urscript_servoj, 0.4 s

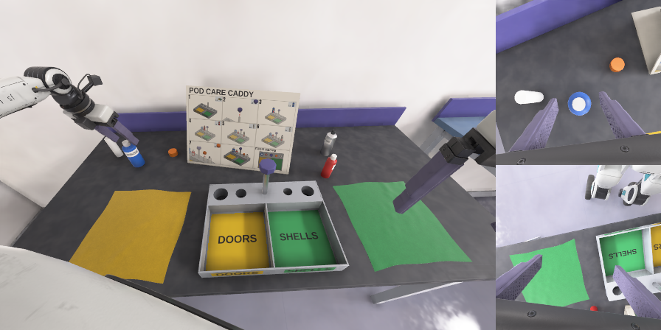R joints 125 55 -104 116 -66 95 -121, 380 -240 279, 0 0 -100, 0 100 0, 128. L joints 88 79 -92 68 -87 66 -5, 509 623 128, 34 4 -94, 10 -100 0, 74. Torso joints 390. Base. Head 18 46. Camera 147 25 540, 66 21 -72, 31 -95 0
servoj([2.1864, 0.9666, -1.8186, 2.0170, -1.1493, 1.6648, -2.1159]) # right
rq_move(0) # right
servoj([1.5283, 1.3722, -1.5981, 1.1937, -1.5251, 1.1578, -0.0901]) # left
rq_move(108) # left
set_torso([0.390])
set_base([0.000, 0.000, 0.0000])
set_head([0.3132, 0.8035])

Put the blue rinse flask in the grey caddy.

servoj([2.1856, 0.9679, -1.8195, 2.0186, -1.1503, 1.6641, -2.1154]) # right
servoj([1.4340, 1.3558, -1.6228, 1.1726, -1.4921, 1.0421, -0.1032]) # left
set_base([0.000, 0.000, 0.0001])
